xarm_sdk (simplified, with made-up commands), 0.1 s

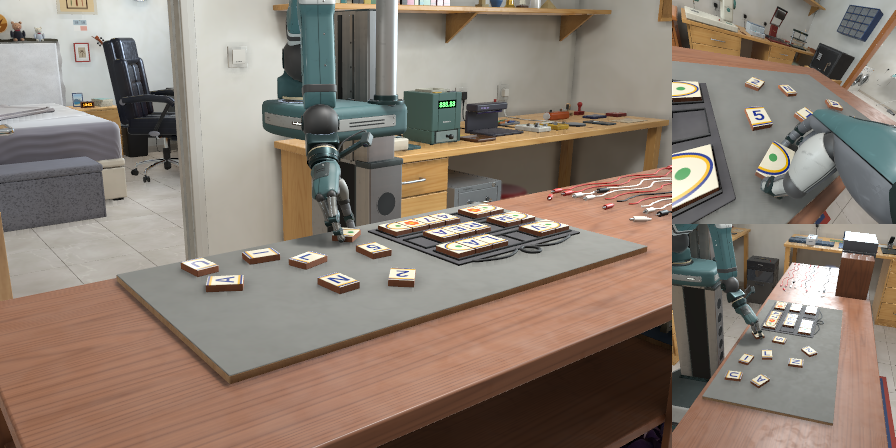R 287 461 30, -20 30 -93, 82 57 0, 33, tips 16 13 124, 15 78 125, 7 43 66. Base. Camera 1032 1435 384, -57 -77 -27, -80 60 -1
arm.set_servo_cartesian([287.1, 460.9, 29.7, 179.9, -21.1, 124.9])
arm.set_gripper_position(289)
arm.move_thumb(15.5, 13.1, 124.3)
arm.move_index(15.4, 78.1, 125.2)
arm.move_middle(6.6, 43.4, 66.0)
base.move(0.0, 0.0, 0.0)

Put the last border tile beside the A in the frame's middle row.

arm.set_servo_cartesian([286.6, 461.7, 42.3, 179.9, -21.1, 125.1])
arm.set_gripper_position(156)
arm.move_thumb(17.2, 34.6, 120.4)
arm.move_index(17.3, 58.7, 121.5)
arm.move_middle(6.6, 43.4, 64.3)
